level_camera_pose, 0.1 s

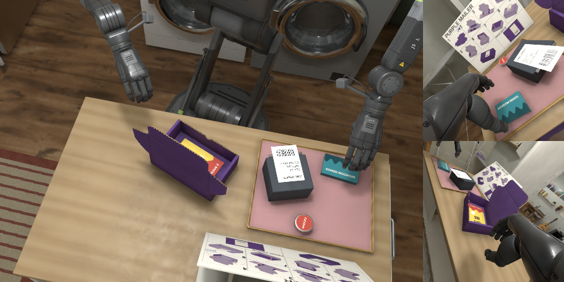R -148 1027 725, 12 97 -23, 47 -26 -84, 30, tips 15 24 124, 21 69 125, 4 69 125, -12 70 122, -28 72 109. L 445 1043 556, 3 100 -2, 30 1 95, 88, tips 15 5 124, 21 -98 126, 4 -98 125, -13 -99 121, -28 -99 105. Base. Camera 1988, 4 87 48, 100 -5 0
R463757431512597477547474416030t500500500i500500500m500500500r500500500l500500500 L611761389503600498530501595088t500500500i500500500m500500500r500500500l500500500 B500500500

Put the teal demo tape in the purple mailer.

Ri500499500m500499500 L612764388503600498530501595088i500501500m500499501l500499499
